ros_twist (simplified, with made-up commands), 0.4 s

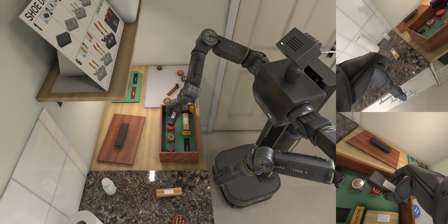R 573 -131 137, 0 16 -99, 80 -59 -9, 29, tips 12 18 104, 20 59 105, 5 59 105, -8 35 47, -18 35 43. L 468 285 191, 0 0 -100, -97 25 0, 81, tips 13 10 103, 18 -89 104, 3 -90 105, -11 -90 102, -24 -88 86. Base. Camera 780 581 1088, -15 -61 -78, -96 28 -3

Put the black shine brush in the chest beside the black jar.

right_twist: {linear: {x: -0.051, y: 0.249, z: -0.067}, angular: {x: 0.11, y: -0.04, z: 0.58}}
right_gripper: {position: 0.014}
right_thumb: {thumb_x: 0.000, thumb_y: 0.000, thumb_z: 0.000}
right_index: {index_x: 0.000, index_y: 0.000, index_z: 0.000}
right_middle: {middle_x: 0.000, middle_y: 0.000, middle_z: 0.000}
right_ring: {ring_x: 0.000, ring_y: 0.000, ring_z: 0.000}
right_little: {little_x: 0.000, little_y: 0.000, little_z: 0.000}
left_twist: {linear: {x: 0.000, y: 0.001, z: 0.000}, angular: {x: 0.00, y: 0.00, z: 0.00}}
left_gripper: {position: 0.081}
left_thumb: {thumb_x: 0.000, thumb_y: 0.000, thumb_z: 0.000}
left_index: {index_x: 0.000, index_y: 0.000, index_z: 0.000}
left_middle: {middle_x: 0.000, middle_y: 0.000, middle_z: 0.000}
left_ring: {ring_x: 0.000, ring_y: 0.000, ring_z: 0.000}
left_little: {little_x: 0.000, little_y: 0.000, little_z: 0.000}
cmd_vel: {linear: {x: 0.000, y: 0.000}, angular: {z: 0.000}}
